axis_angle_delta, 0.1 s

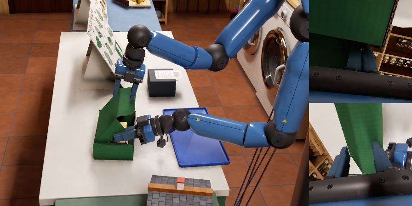R 605 48 197, 22 1 -97, -97 -7 -22, 47. L 613 135 88, 95 11 -30, -12 99 -3, 6. Base. Camera 432 1450 1017, 4 -86 -51, -100 -7 3

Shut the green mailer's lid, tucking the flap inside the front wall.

right position: 0.7 0.0 -2.6; rotation: -0.10 0.99 0.00 3.8; gripper: 4.7
left position: 0.1 0.0 0.1; rotation: -0.14 -0.41 -0.90 0.1; gripper: 0.6
base: 0.0 0.0 0.0
